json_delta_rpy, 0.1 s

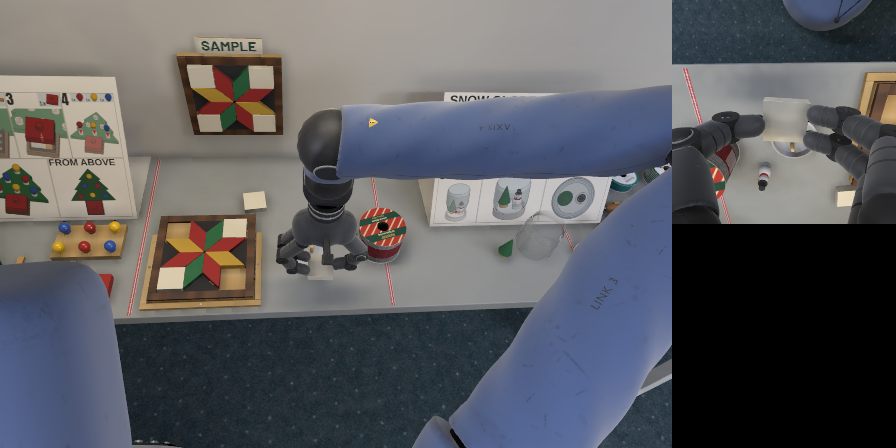R 547 -74 77, 0 -1 -100, -24 97 -1, 41, tips 0 -31 159, 15 32 160, -15 32 160. Base. Camera 78 -155 859, 59 8 -80, 23 -97 7

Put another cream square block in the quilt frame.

{"arm": {"position": {"x": -5.9, "y": 23.5, "z": -0.1}, "rotation": {"roll": 0.1, "pitch": -0.2, "yaw": 0.6}, "grip": 0.17}}
